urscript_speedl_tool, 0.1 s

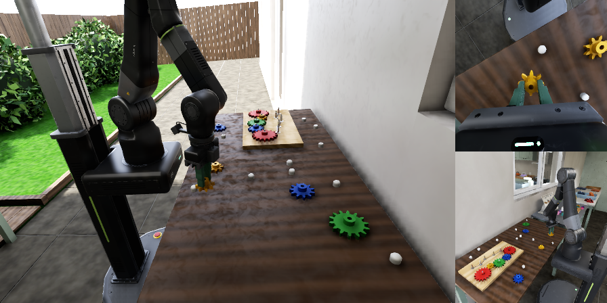R -103 409 623, -8 100 4, 44 0 90, 26. Base. Camera 490, -4 46 89, 100 8 0

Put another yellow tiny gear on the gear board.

speedl(in_tool([-0.050, 0.263, -0.056, 0.08, -0.01, -0.37]), a=5)
rq_move(255)
set_base([0.000, 0.000, 0.00])
